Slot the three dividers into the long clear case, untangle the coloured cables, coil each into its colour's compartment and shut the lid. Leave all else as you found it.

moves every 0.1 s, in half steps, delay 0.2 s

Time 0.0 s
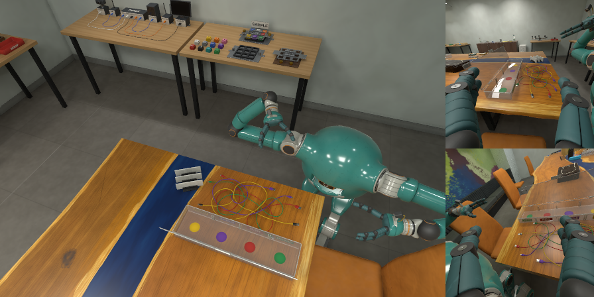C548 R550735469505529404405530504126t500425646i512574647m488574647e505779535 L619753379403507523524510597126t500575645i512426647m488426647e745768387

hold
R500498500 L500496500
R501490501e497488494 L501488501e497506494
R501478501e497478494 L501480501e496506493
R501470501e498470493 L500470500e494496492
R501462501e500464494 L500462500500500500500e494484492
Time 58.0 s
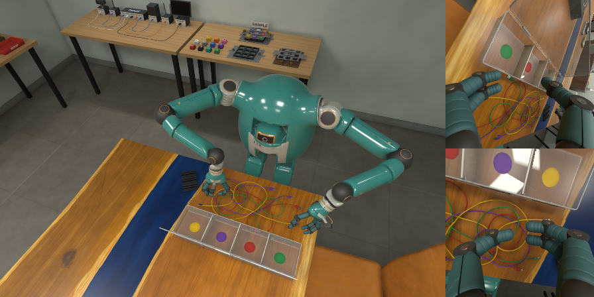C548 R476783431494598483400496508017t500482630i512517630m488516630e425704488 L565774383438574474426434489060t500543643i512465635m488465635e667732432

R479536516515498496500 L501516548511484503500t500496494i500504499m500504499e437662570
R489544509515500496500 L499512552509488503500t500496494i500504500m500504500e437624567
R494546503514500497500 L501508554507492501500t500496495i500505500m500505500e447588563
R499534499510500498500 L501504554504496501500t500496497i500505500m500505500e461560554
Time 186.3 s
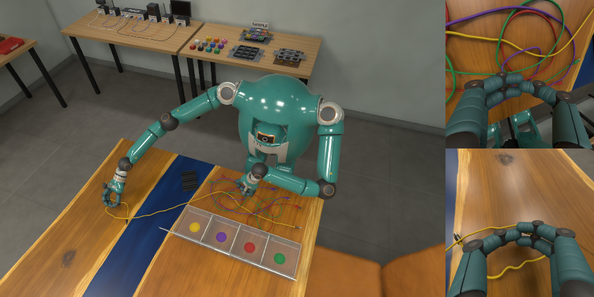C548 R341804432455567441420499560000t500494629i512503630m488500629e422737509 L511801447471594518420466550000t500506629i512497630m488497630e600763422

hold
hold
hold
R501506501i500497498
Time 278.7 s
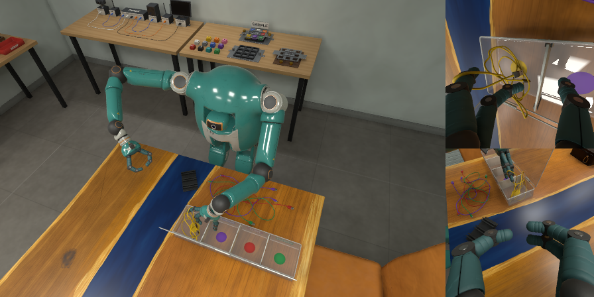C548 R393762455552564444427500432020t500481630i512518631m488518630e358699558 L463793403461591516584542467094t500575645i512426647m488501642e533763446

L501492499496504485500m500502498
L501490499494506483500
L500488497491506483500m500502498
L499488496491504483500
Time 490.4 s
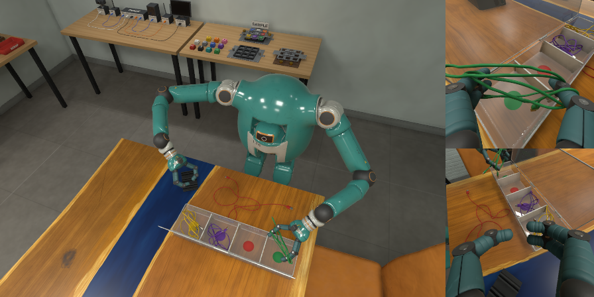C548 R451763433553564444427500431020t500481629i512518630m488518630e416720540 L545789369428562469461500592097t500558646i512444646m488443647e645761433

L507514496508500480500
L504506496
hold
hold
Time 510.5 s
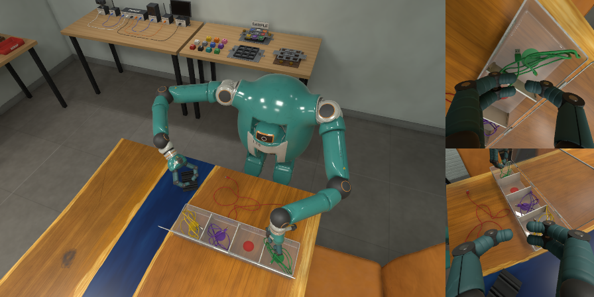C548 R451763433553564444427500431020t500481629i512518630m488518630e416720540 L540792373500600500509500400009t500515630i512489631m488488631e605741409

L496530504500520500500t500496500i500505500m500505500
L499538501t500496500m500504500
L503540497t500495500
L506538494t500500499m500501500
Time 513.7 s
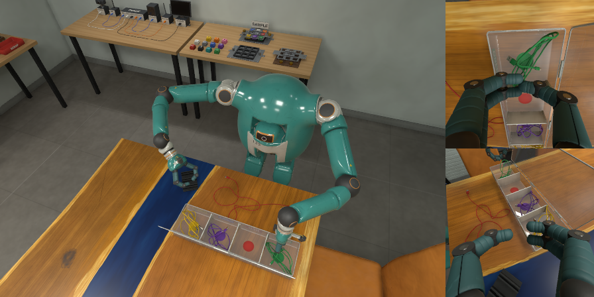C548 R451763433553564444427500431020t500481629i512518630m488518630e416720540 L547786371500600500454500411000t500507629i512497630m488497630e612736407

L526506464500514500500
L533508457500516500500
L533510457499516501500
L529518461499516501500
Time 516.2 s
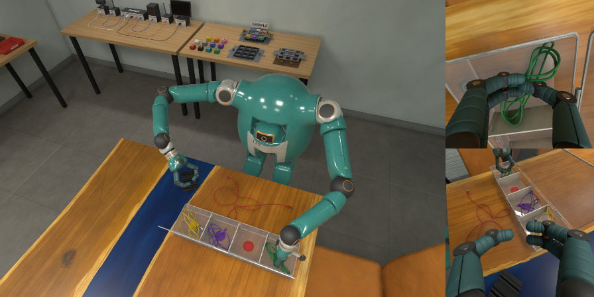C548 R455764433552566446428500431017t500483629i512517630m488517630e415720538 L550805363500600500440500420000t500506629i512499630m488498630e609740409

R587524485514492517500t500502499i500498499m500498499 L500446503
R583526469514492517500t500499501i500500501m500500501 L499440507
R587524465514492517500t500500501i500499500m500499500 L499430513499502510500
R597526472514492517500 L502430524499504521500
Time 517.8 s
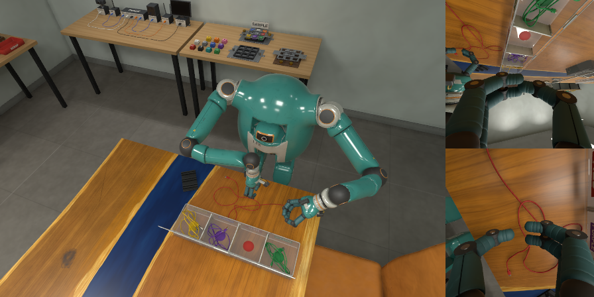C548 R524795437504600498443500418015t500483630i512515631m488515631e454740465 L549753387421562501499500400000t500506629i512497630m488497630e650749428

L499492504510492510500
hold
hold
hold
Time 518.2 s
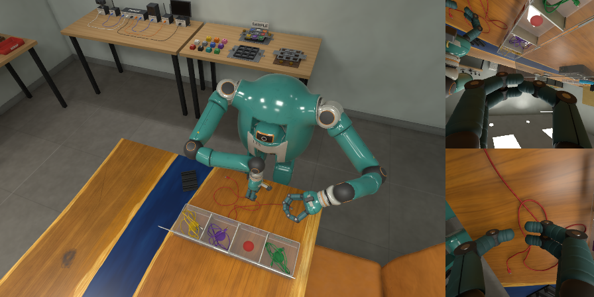C548 R525797437500600500443500418015t500483630i512515631m488515631e455740464 L549750389415552500509515402000t500506629i512497630m488497630e651752430

hold
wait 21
R500522500500498500500
R503544500500496500500
R504554501500496500500
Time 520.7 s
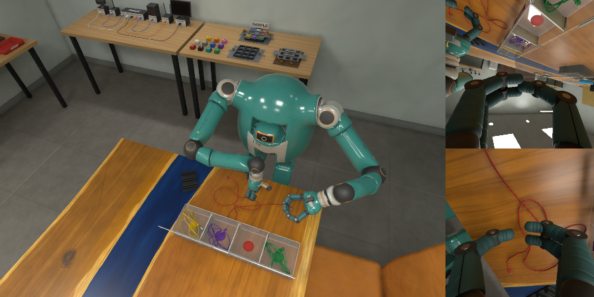C548 R525797437501600500443500418015t500483630i512515631m488515631e455741465 L549750389415553500509515401000t500506629i512497630m488497630e651752430

R501552501
R501544501500498500500
R501534499
R500520500
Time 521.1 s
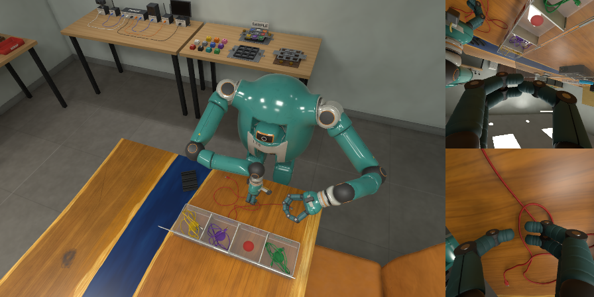C548 R525809437500600500445500417015t500483630i512515631m488515631e457745466 L549750389415553500509515401000t500506629i512497630m488497630e651752430

hold
hold
hold
hold
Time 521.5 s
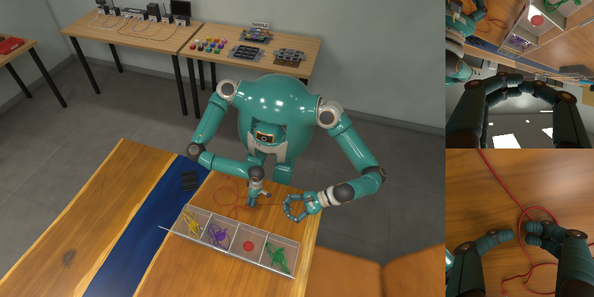C548 R525812438500600500445500416015t500483630i512515631m488515631e457747467 L549750389415553500509515401000t500506629i512497630m488497630e651752430

hold
R500502500
R500504500
R500506500
R500508500
R500508500e502512507
R501510501e502512507
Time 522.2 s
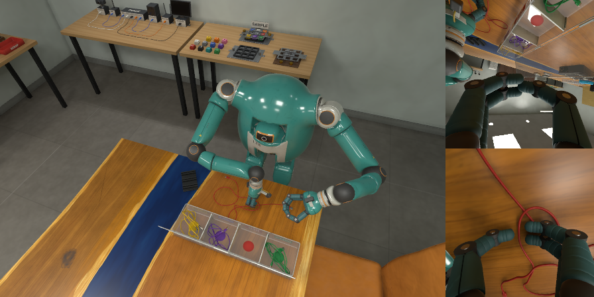C548 R525813437500600500445500416015t500483630i512515631m488515631e457747467 L549750389415553500509515401000t500506629i512497630m488497630e651752430

R501500501i500501501e499494496
hold
R500500500
hold
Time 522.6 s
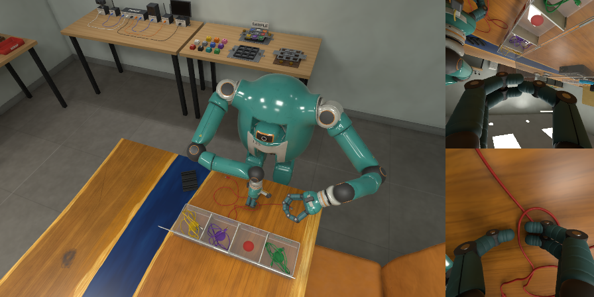C548 R525813437500600500445500416015t500483630i512515630m488515630e457747467 L549750389415553500509515402000t500506629i512497630m488497630e651752430

Ri500501501
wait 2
Rt500505500i500495500m500495500
hold
Rt500505500i500495500m500495500
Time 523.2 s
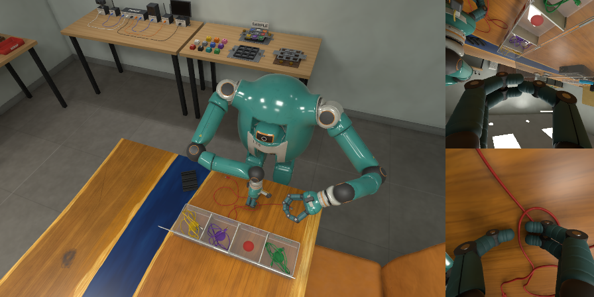C548 R525813437500600500445500416014t500484630i512515631m488514630e457747467 L549750389415553500509515401000t500506629i512497630m488497630e651752430

Rt500504500i500495500m500495500
Rt500503500i500495500m500495500
Rt500504500i500495500m500495500
Rt500504500i500495500m500495500
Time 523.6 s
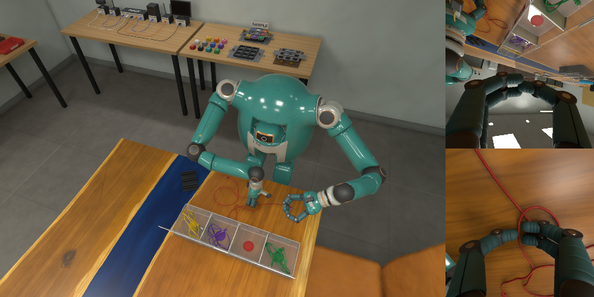C548 R525813437500600500445500416002t500490630i512510631m488508631e457747467 L549750389415553500509515401000t500506629i512497630m488497630e651752430

Rt500504500i500495500m500495500
R501504501t500505500i500494500m500495500
Rt500505499i500494499m500495499
Rt500502498i500498498m500497498
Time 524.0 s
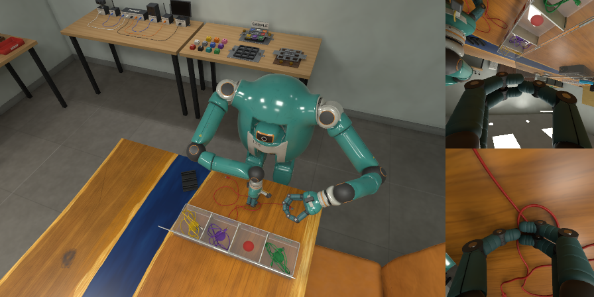C548 R525813437500600500445500416000t500493631i512506632m488504632e457747467 L549750389415553500509515401000t500506629i512497630m488497630e651752430

R500504500t500506496i500495497m500494497
Rt500509494i500493496m500492495
Rt500509494i500493496m500492495
Ri500493496
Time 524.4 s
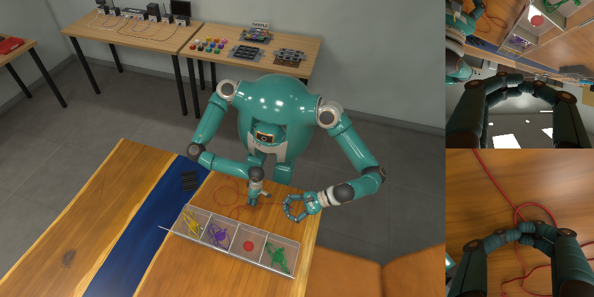C548 R525813437500600500445500416000t500493631i512505631m488504631e457747467 L549750389415553500509515401000t500506629i512497630m488497630e651752430

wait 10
R500492500
R499482501t500506495i500496497m500495496
R496478501499496499500t500499497i500503498m500503498
R493478504499494499500t500492499i500509500m500510500
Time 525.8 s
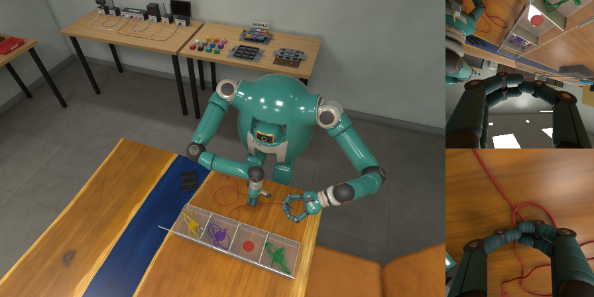C548 R525812437500600500445501416000t500494631i512505631m488504631e457746466 L549750389415553500509515401000t500506629i512497630m488497630e651752430

R487480507500490500500t500490500i500511501m500512500
R483482509501484501500t500491501i500509501
R480484512500482500500i500504500
R480486512500482500500
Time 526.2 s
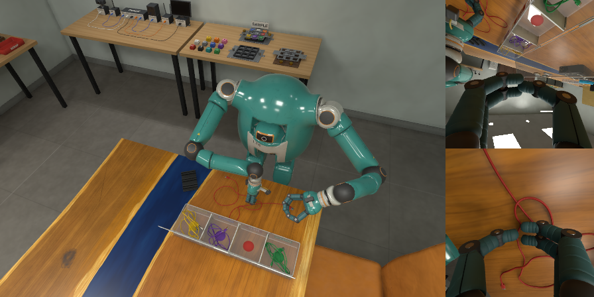C548 R523807439501600500451500413010t500486629i512513631m488513630e454743467 L549750389415553500509515401000t500506629i512497630m488497630e651752430

R483488509500486500500
R489492506500490500500
R496496501
hold
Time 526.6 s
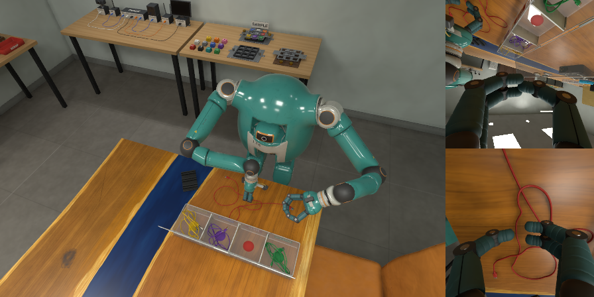C548 R519804441501600500462500408016t500483629i512515630m488516631e450740468 L549750389415553500509515401000t500506629i512497630m488497630e651752430

R500500500t500501500
hold
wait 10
R501510501500502500500t500499500i500501500
R503522506500504500500
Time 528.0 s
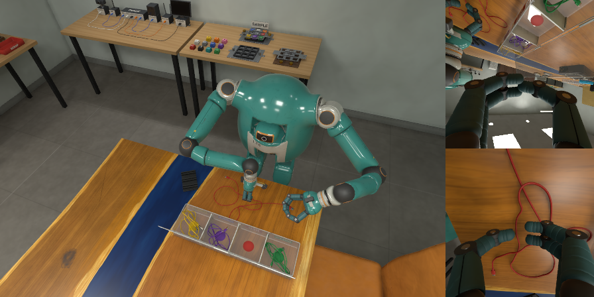C548 R519804441501600500463500407015t500484630i512515630m488516631e450740468 L549750389415553500509515401000t500506629i512497630m488497630e651752430

R502526507500506500500
R503526506500506500500
R503524506500504500500
R503518506
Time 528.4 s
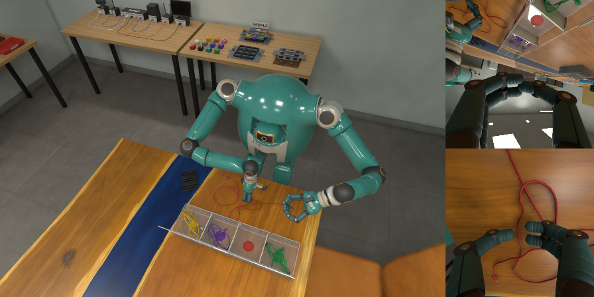C548 R519809442501600500459500409016t500483630i512516631m488516631e450743469 L549750389415553500509515401000t500506629i512497630m488497630e651752430

R500510503500502500500
hold
hold
hold
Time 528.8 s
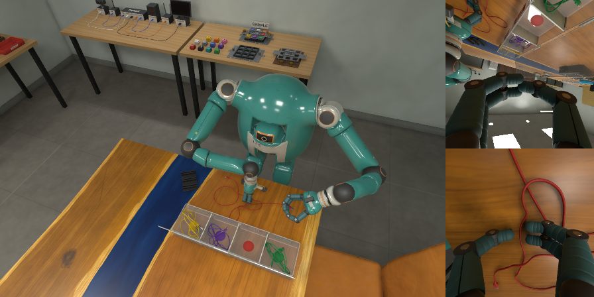C548 R519812443501600500458500409016t500483630i512516631m488516631e451745470 L549750389415553500509515401000t500506629i512497630m488497630e651752430

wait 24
R500502500
R500506500
R500508500
R500508500
R500508500
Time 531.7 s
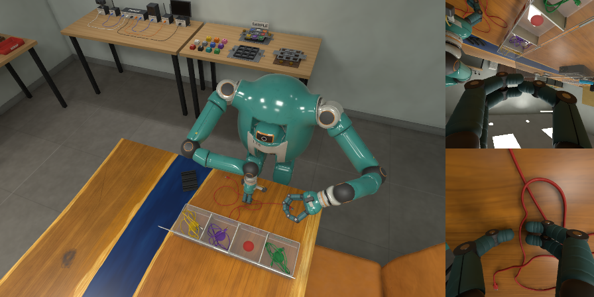C548 R519813443501600500458500409016t500483630i512516631m488516631e451745470 L549750389415553500509515401000t500506629i512497630m488497630e651752430

R501508501
R500500500
Rm500501501
R500500500
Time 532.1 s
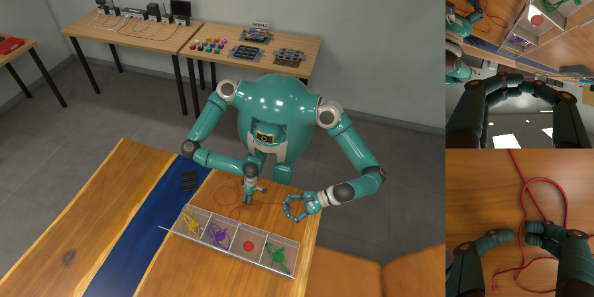C548 R519814443501600500458500409016t500483629i512516630m488516630e451745470 L549750389415553500509515401000t500506629i512497630m488497630e651752430

hold
Rm500501501
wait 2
Rt500504500i500497500m500497500
Rt500505500i500495500m500495500
Rt500505500
Rt500504500i500495500m500495500
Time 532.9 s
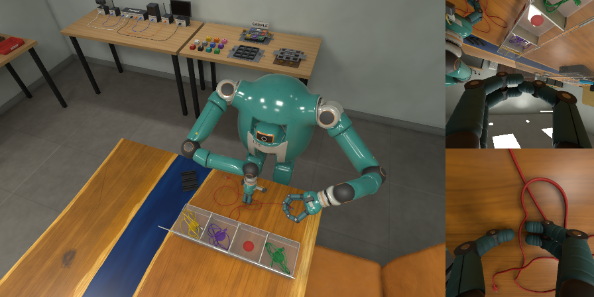C548 R519813443501600500458500409012t500486629i512514630m488514630e451745470 L549750389415553500509515401000t500506629i512497630m488497630e651752430

Rt500503500i500495500m500495500
Rt500503500i500495500m500495500
R500502500t500504500i500495500m500495500
Rt500504500i500495500m500495500
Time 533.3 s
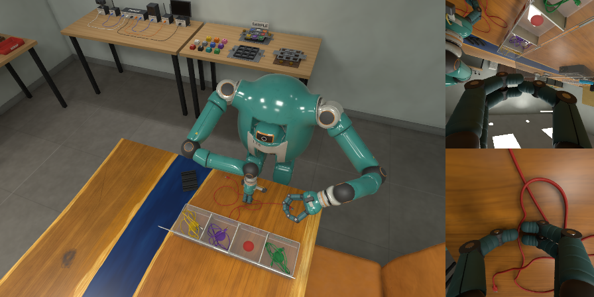C548 R519813443501600500458500409002t500490630i512508631m488508630e451745470 L549750389415553500509515401000t500506629i512497630m488497630e651752430

R500504500t500504500i500495500m500495500
Rt500504500i500495500m500495500
Rt500500499i500499500m500499500
Rt500503497i500497498m500497498
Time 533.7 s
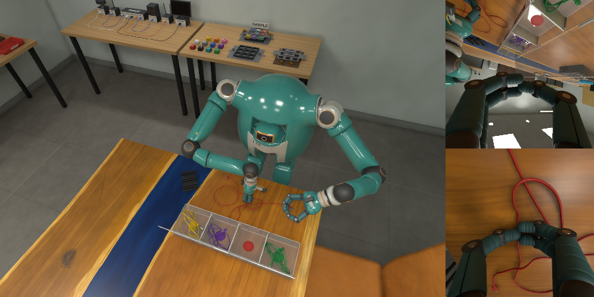C548 R520813443501600500458500409000t500492630i512505631m488504631e451745470 L549750389415553500509515401000t500506629i512497630m488497630e651752430

R500504503t500506496i500494497m500495497
R500502503t500509495i500493496m500494496
hold
R500502500
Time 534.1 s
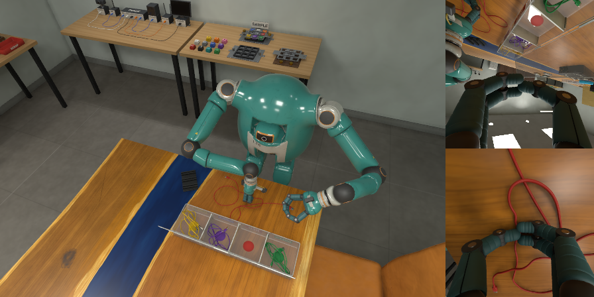C548 R520814443501600500458500409000t500493629i512503630m488503630e451745470 L549750389415553500509515401000t500506629i512497630m488497630e651752430

hold
R500504500
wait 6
R500490500
R500478500
R499472499
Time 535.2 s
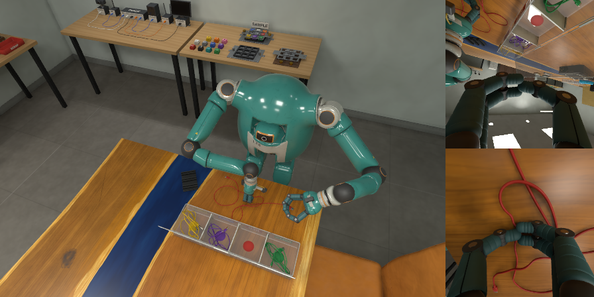C548 R520813443501600500458501409000t500493629i512503630m488504630e451745470 L549750389415553500509515401000t500506629i512497630m488497630e651752430

R499472499
R500474500
R500478500
R500488500
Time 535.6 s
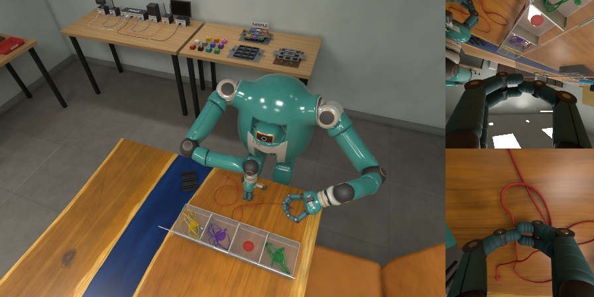C548 R519807443501600500458500409000t500493629i512503631m488504630e450742469 L549750389415553500509515401000t500506629i512497630m488497630e651752430

hold
hold
hold
hold
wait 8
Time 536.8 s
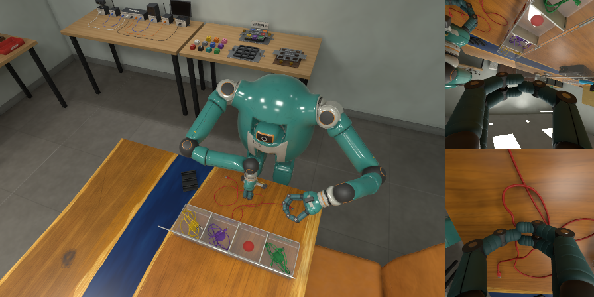C548 R519805443501600500458500409000t500493629i512503631m488504630e450741469 L549750389415553500509515401000t500506629i512497630m488497630e651752430

hold
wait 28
R511500500499500501500m500494497
R521502501496500501500t500504497i500498498m500498498
R525502502494498503500t500496499i500507500m500506500
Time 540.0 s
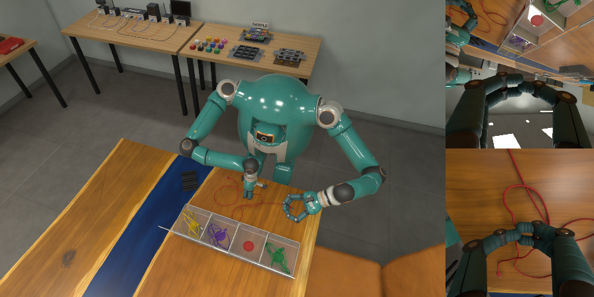C548 R520805443501600500458500409000t500493629i512503631m488504630e451741468 L549750389415553500509515401000t500506629i512497630m488497630e651752430

R527504504t500489500i500513500m500512500
R528504502496500501500t500488501i500514501m500513501
R528504502494500503500t500492501
R528506502i500504500
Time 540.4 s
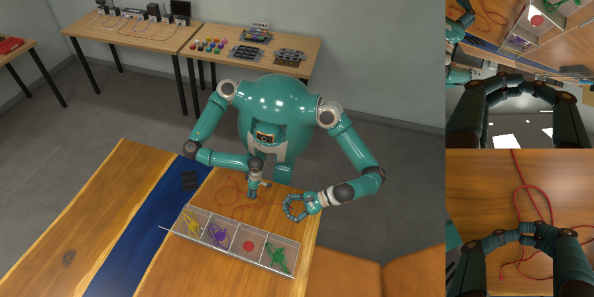C548 R525806443499600497459497409007t500487629i512511630m488511630e456743465 L549750389415553500509515401000t500506629i512497630m488497630e651752430

R525510502496498501500
R516514501
R508518500
R503520500
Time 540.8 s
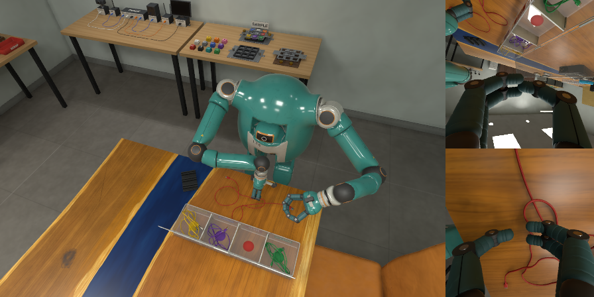C548 R531808444497600493460493409018t500482630i512517631m488517631e461745463 L549750389415553500509515401000t500506629i512497630m488497630e651752430

R501516501
R500508500
hold
hold
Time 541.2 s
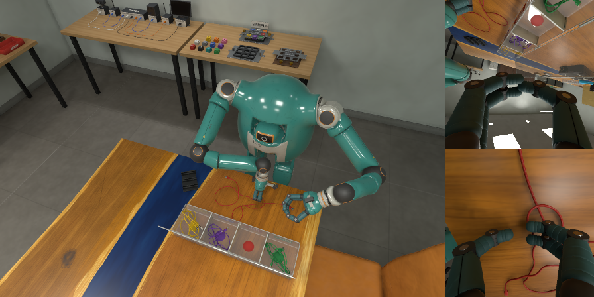C548 R532811444497600493460493409018t500482630i512517631m488517631e461746464 L549750389415553500509515401000t500506629i512497630m488497630e651752430

hold
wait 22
R500488500
R500478497
R494478489
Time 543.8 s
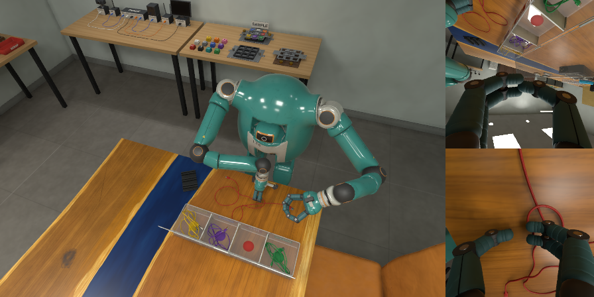C548 R532811444497600493460493409018t500482630i512517631m488517631e461746464 L549750389415553500509515401000t500506629i512497630m488497630e651752430

R488486483
R487492479
R488496480
R493498487
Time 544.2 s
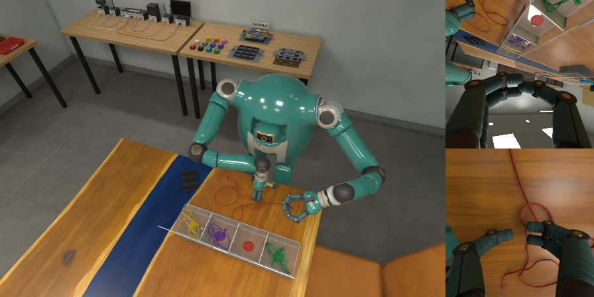C548 R530807440497600493460493409018t500482630i512517631m488517631e460743463 L549750389415553500509515401000t500506629i512497630m488497630e651752430

hold
hold
hold
hold
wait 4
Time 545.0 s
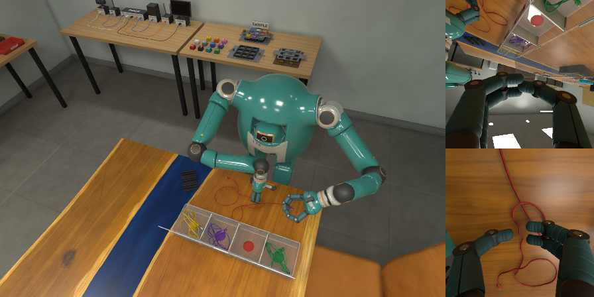C548 R529807439497600493460493409018t500482630i512517631m488517631e459742463 L549750389415553500509515401000t500506629i512497630m488497630e651752430

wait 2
R500504500500498500500
R499514501501484501500
R499522501503470500500
R500522500501468499500
R500520500501474499500
R500512500500486500500
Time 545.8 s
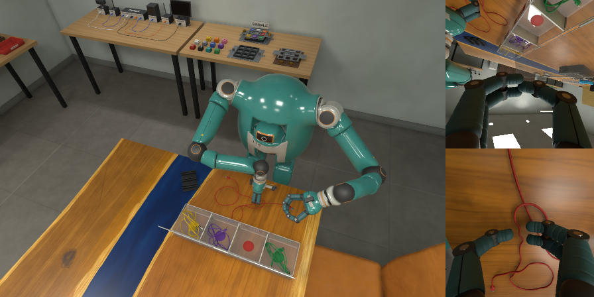C548 R529810439498600494473494404018t500482630i512517631m488517631e459742463 L549750389415553500509515401000t500506629i512497630m488497630e651752430

R500504500500496500500
hold
hold
hold
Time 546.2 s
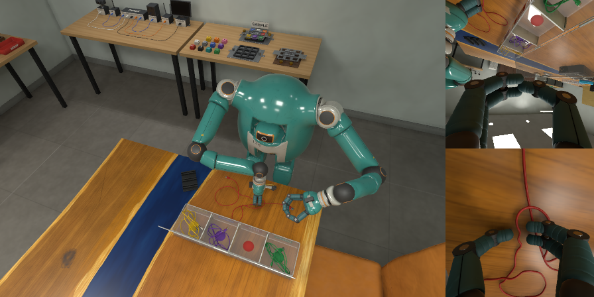C548 R529812439499600494482494402018t500482630i512517631m488517631e459742463 L549750389415553500509515401000t500506629i512497630m488497630e651752430

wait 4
R500504500
R500508500
R500508500
R500508500
R500500500
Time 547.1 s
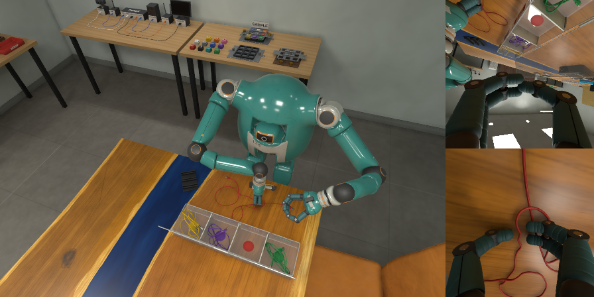C548 R529813439499600495482494402018t500482629i512517631m488517631e459743463 L549750389415553500509515401000t500506629i512497630m488497630e651752430

hold
hold
hold
hold
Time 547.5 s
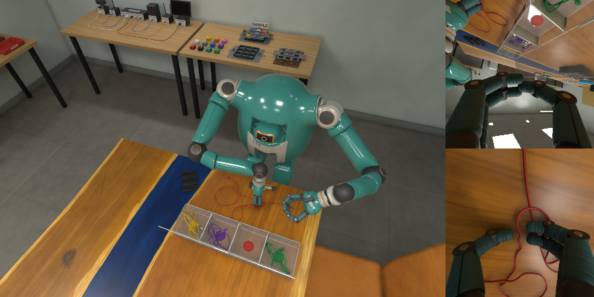C548 R529813439499600495482494402018t500482629i512517630m488517631e459743463 L549750389415553500509515401000t500506629i512497630m488497630e651752430

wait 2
Rt500504500i500497500m500497500
Rt500505500i500495500m500495500
Rt500505500m500495500
Rt500504500i500495500m500495500
Rt500503500i500495500m500495500
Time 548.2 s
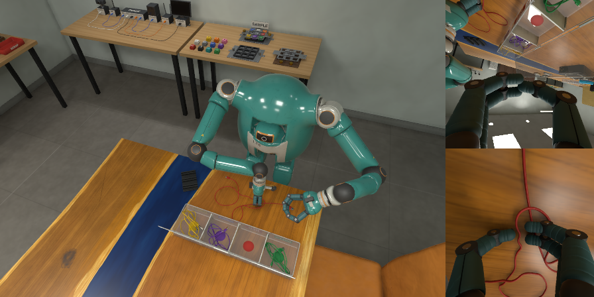C548 R529813439499600494482494402010t500486629i512514630m488513631e459743463 L549750389415553500509515401000t500506629i512497630m488497630e651752430

Rt500503500i500495500m500495500
Rt500503500i500495500m500495500
Rt500504500i500495500m500495500
R500504500t500504500i500495500m500495500
